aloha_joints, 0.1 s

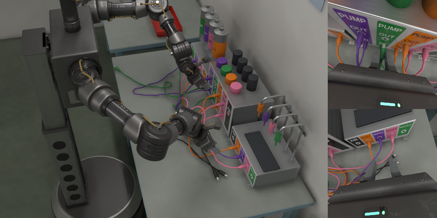R joints 97 65 -118 116 -42 -32 -50, 551 -412 157, 58 0 -81, 0 -100 0, 34. L joints 96 -7 -123 79 -56 -23 -2, 641 -9 135, 57 0 -82, 0 -100 0, 15. Torso joints 790. Base. Camera 105 -1381 1420, 16 69 -70, 97 -23 -1
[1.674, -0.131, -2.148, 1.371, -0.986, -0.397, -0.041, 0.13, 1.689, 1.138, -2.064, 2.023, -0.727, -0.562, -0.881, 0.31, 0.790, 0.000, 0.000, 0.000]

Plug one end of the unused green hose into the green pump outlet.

[1.672, -0.132, -2.150, 1.355, -0.979, -0.390, -0.053, 0.00, 1.689, 1.138, -2.064, 2.022, -0.726, -0.562, -0.881, 0.31, 0.790, 0.000, 0.000, 0.000]
